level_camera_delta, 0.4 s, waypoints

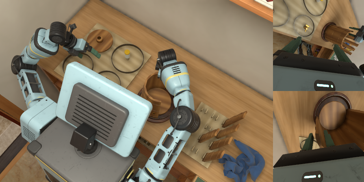R 144 1194 566, 2 100 5, -26 6 -96, 36. L -233 1076 615, 49 87 -3, 84 -48 -27, 110. Base. Camera 2292, 0 93 37, 100 0 0

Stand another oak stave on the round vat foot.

R506449490500497500500 L500500500 B500500500
